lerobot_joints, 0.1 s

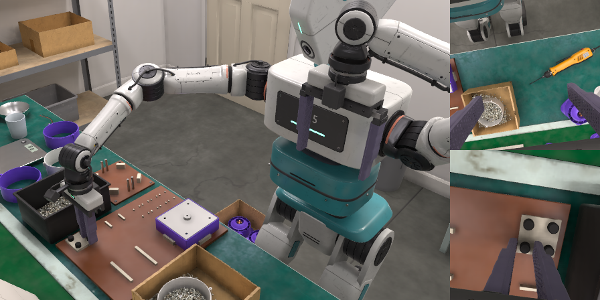R joints 92 43 -115 62 -77 71 15, 567 -385 36, 0 -1 -100, 2 -100 1, 25. L joints 147 38 -100 100 -41 108 -115, 322 169 448, 0 0 -100, 0 100 0, 128. Torso joints 324. Base. Camera 997 519 928, -61 -57 -54, -69 72 3
{"right_j1.pos": 92.4, "right_j2.pos": 43.4, "right_j3.pos": -115.0, "right_j4.pos": 61.7, "right_j5.pos": -77.2, "right_j6.pos": 70.5, "right_j7.pos": 14.7, "right_grip.pos": 20, "left_j1.pos": 147.5, "left_j2.pos": 38.3, "left_j3.pos": -100.5, "left_j4.pos": 99.6, "left_j5.pos": -40.8, "left_j6.pos": 107.5, "left_j7.pos": -115.1, "left_grip.pos": 100, "t1.pos": 324.1, "forward.pos": 0.0, "left.pos": 0.0, "turn_left.pos": 0.0}

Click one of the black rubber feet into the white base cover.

{"right_j1.pos": 92.4, "right_j2.pos": 43.4, "right_j3.pos": -115.0, "right_j4.pos": 61.7, "right_j5.pos": -77.2, "right_j6.pos": 70.5, "right_j7.pos": 14.7, "right_grip.pos": 0, "left_j1.pos": 147.5, "left_j2.pos": 38.3, "left_j3.pos": -100.5, "left_j4.pos": 99.6, "left_j5.pos": -40.8, "left_j6.pos": 107.5, "left_j7.pos": -115.1, "left_grip.pos": 100, "t1.pos": 324.1, "forward.pos": 0.0, "left.pos": 0.0, "turn_left.pos": 0.0}
